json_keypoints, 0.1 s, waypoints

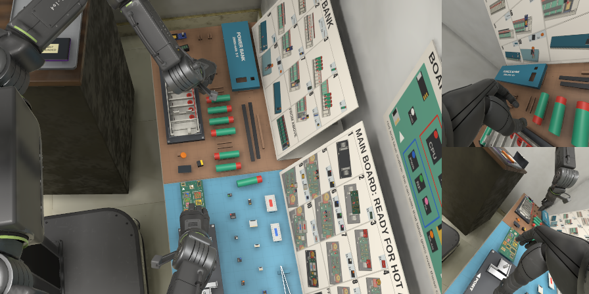R 409 -101 935, 0 0 -100, 9 100 0, 81, tips 13 -10 103, 18 89 104, 3 90 105, -11 90 102, -24 88 86. L 507 290 914, 0 -3 -100, -57 -82 3, 12, tips 13 -22 104, 13 -57 105, 5 -37 62, -8 -34 55, -18 -32 50. Base. Camera 417 -417 2140, 7 39 -92, 99 -16 1
{"right": {"points": [408.6, -100.7, 1054.6, 404.4, -150.9, 934.6, 413.3, -50.7, 934.5], "thumb": [12.5, -10.4, 103.3], "index": [17.7, 89.0, 104.3], "middle": [3.3, 89.6, 105.3], "ring": [-10.5, 89.9, 102.2], "little": [-23.6, 87.9, 85.7]}, "left": {"points": [507.7, 293.5, 1033.9, 497.9, 276.3, 914.4, 516.5, 302.9, 913.5], "thumb": [12.7, -21.9, 104.1], "index": [13.1, -56.9, 105.5], "middle": [5.3, -36.9, 62.1], "ring": [-8.3, -34.1, 55.5], "little": [-18.0, -32.4, 50.3]}, "base": [0.0, 0.0, 0.000]}

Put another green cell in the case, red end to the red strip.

{"right": {"points": [407.9, -100.6, 1055.1, 402.9, -151.0, 935.2, 413.2, -50.9, 934.9], "index": [17.8, 89.0, 104.3]}, "left": {"points": [519.0, 281.4, 1034.9, 515.6, 264.6, 915.0, 522.1, 296.3, 914.7], "thumb": [12.7, -22.0, 104.1], "index": [13.3, -56.6, 105.4], "middle": [5.3, -36.9, 61.2], "ring": [-8.4, -32.9, 54.4], "little": [-17.9, -32.4, 50.4]}, "base": [0.1, 0.0, 0.000]}
